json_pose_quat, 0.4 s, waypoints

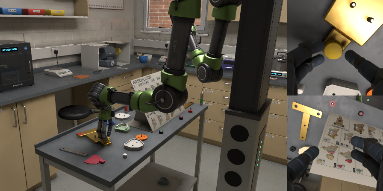R 381 -463 334, 0 0 -100, -41 91 0, 48, tips 0 -34 146, 12 32 147, -12 32 147. L 467 163 48, 0 2 -100, 23 -97 -2, 31, tips 0 24 146, 12 -24 147, -12 -24 146. Base. Camera -286 1003 590, 52 -80 -29, -83 -55 2
{"right": {"position": [0.381, -0.463, 0.334], "rotation": [0.000, 0.208, -0.978, -0.001], "gripper": 0.048, "thumb": [0.000, -0.034, 0.146], "index": [0.012, 0.032, 0.147], "middle": [-0.012, 0.032, 0.147]}, "left": {"position": [0.467, 0.163, 0.048], "rotation": [0.009, -0.993, -0.117, 0.000], "gripper": 0.031, "thumb": [0.000, 0.024, 0.146], "index": [0.012, -0.024, 0.147], "middle": [-0.012, -0.024, 0.146]}, "base": [0.000, 0.000, 0.000]}

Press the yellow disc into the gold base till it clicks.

{"right": {"gripper": 0.049, "thumb": [0.000, -0.033, 0.146], "index": [0.012, 0.032, 0.146], "middle": [-0.012, 0.032, 0.146]}, "left": {"position": [0.467, 0.162, 0.049], "gripper": 0.022, "thumb": [0.000, 0.022, 0.145], "index": [0.012, -0.022, 0.146], "middle": [-0.012, -0.022, 0.147]}}
